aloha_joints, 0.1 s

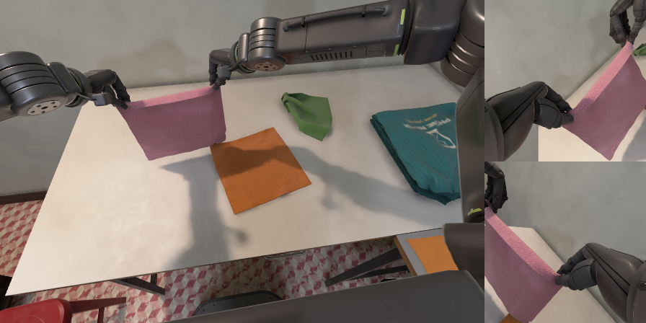R joints 110 30 -117 96 62 -30 68, 613 -17 1059, 16 26 -95, 88 40 26, 0, tips 14 32 106, 19 44 106, 4 46 105, -11 38 103, -23 40 92. L joints 105 61 -107 116 53 -47 63, 570 198 1060, 23 -12 -96, -95 17 -25, 0, tips 12 -34 105, 17 -47 106, 3 -46 106, -11 -38 102, -23 -40 91. Torso joints 738. Base. Head -9 54. Camera 126 -10 1398, 57 -9 -81, -15 -99 0
[1.834, 1.059, -1.862, 2.019, 0.927, -0.827, 1.107, 0.00, 0.012, -0.034, 0.105, 0.017, -0.047, 0.106, 0.003, -0.046, 0.106, -0.011, -0.038, 0.102, -0.023, -0.040, 0.091, 1.918, 0.527, -2.036, 1.683, 1.088, -0.517, 1.181, 0.00, 0.014, 0.032, 0.106, 0.019, 0.044, 0.106, 0.004, 0.046, 0.105, -0.011, 0.038, 0.103, -0.023, 0.040, 0.092, 0.738, 0.000, 0.000, 0.000, -0.151, 0.948]

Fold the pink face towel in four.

[1.833, 1.060, -1.863, 2.020, 0.926, -0.827, 1.108, 0.00, 0.017, -0.068, 0.087, 0.016, -0.026, 0.097, 0.004, -0.036, 0.101, -0.011, -0.038, 0.102, -0.023, -0.040, 0.091, 1.917, 0.528, -2.035, 1.685, 1.084, -0.518, 1.184, 0.00, 0.017, 0.067, 0.087, 0.015, 0.024, 0.097, 0.004, 0.038, 0.101, -0.011, 0.039, 0.102, -0.023, 0.040, 0.092, 0.738, 0.000, 0.000, 0.000, -0.150, 0.948]
